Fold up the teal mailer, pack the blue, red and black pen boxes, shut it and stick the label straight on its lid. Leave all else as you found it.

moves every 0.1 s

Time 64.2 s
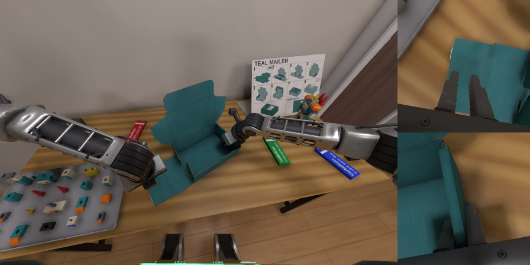C547 R527622352472587541582500557010e599554290 L457611300483596524582500557017e400531297 E500548

L480513477481500488500
L484510482485500490500
L489507488489500492500e479498476
L494504494493500496500e490498488
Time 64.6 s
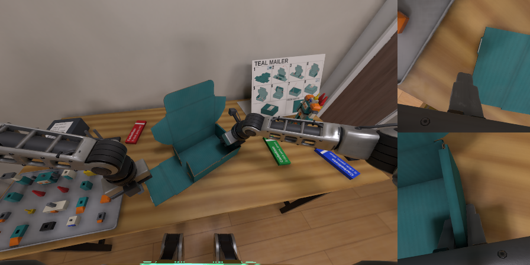C547 R527622352472587541582500557010e599554290 L449616291500600501583500556000e385531283 E500548

Le498497498
hold
hold
hold
hold
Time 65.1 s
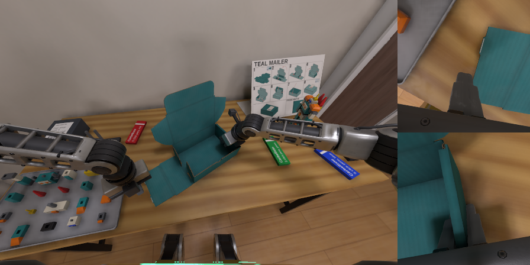C547 R527623352472587541582500557010e599555290 L449617291500600500583500556000e384531282 E500548

L500501503
hold
hold
L500500502
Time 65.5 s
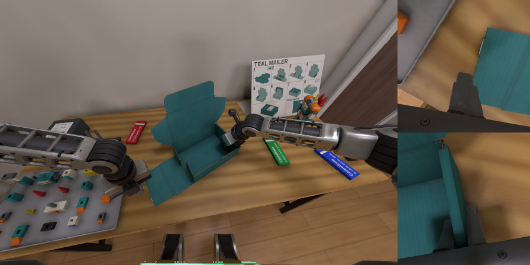C547 R527623352473587541582499557010e599555290 L449617291500600500583500556000e385531282 E500548

hold
hold
hold
hold
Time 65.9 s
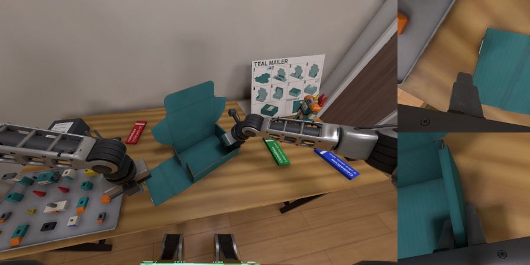C547 R527623352473587541582499557010e599555290 L449616292500600500583500556000e384531282 E500548

hold
hold
hold
R499511499501500502490 L500510504500499500500
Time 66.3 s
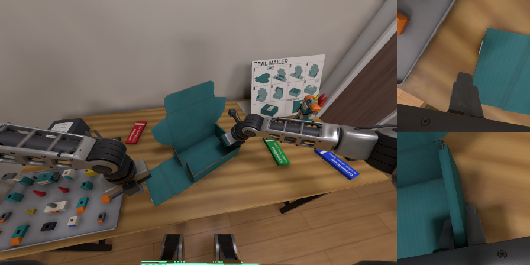C547 R527623352473587541582499557010e599555290 L449616292500600500583500556000e384531282 E500548

R499507499 L500518506
R499506499 L500521504
L501519502
L504512503
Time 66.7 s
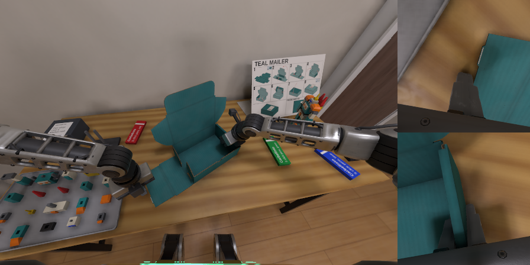C547 R527623351472587540582500557009e599554290 L449625293500600500582501557000e386535284 E500548

L506504505
L506500505
L504497503
L504485503
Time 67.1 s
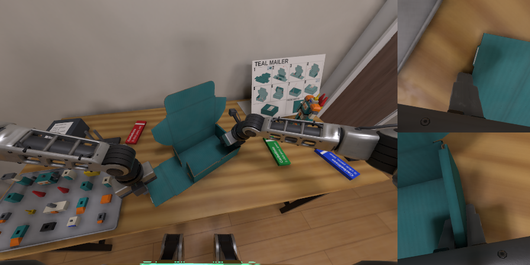C547 R527623351472587540582500557009e599554290 L451624294499600499582501557000e388536285 E500548

L506472504
L509467507e500480502
L511467508
L515469510
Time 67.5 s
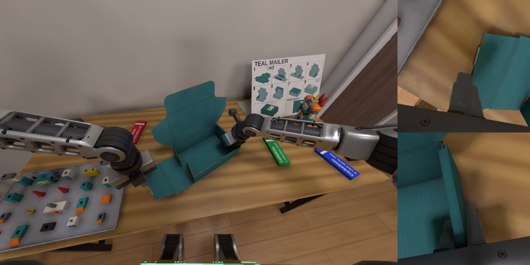C547 R527623351472587540582500557009e599554290 L454610296499600499582501557000e388529286 E500548

L517471512
L520474514
L522477516
L524480517
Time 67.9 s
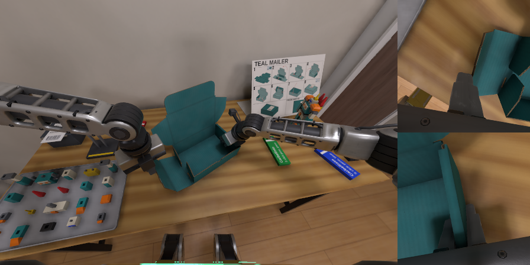C547 R527623351472587540582500557009e599554290 L462599302500600500582501557000e393523291 E500548

L521484515
L500494500
L477505484
L466518477e471506473
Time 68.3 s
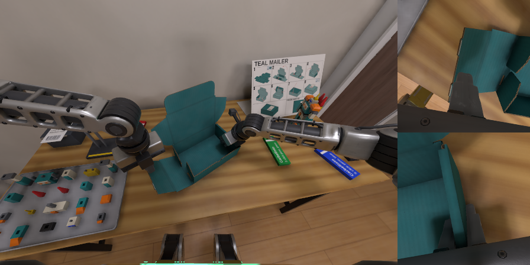C547 R527623351472587540582500557009e599554290 L459598300500600500582500557000e393522290 E500548

L468530478e474513474
L477540484e483521483
Re501503497 L485547490e495523494
L493545496
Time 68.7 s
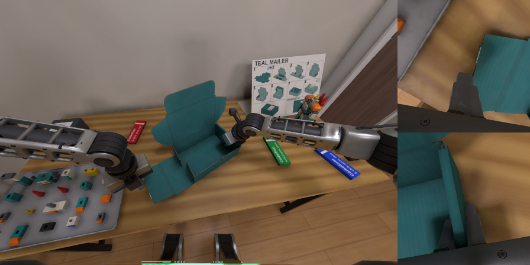C547 R527623351472587540582500557009e599554290 L450616293500600500582500557000e385530283 E500548

L499537499
L500521500
L500507500
hold
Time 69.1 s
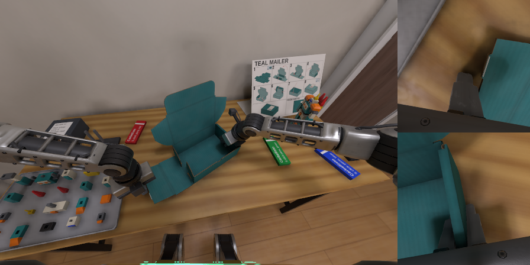C547 R527623351472587540582500557009e599554290 L450624293500600500582500557000e387535284 E500548

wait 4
L501499500
hold
hold
hold
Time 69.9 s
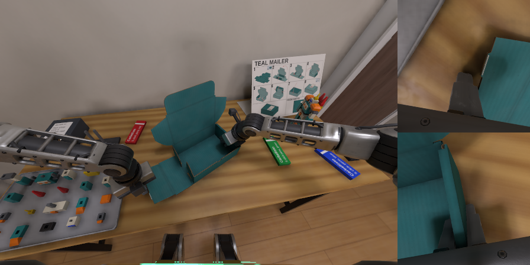C547 R527623351472587540582500557009e599554290 L450624293500600500582500557000e387535284 E500548

L504498502
L507495503
L507492503
L507489503
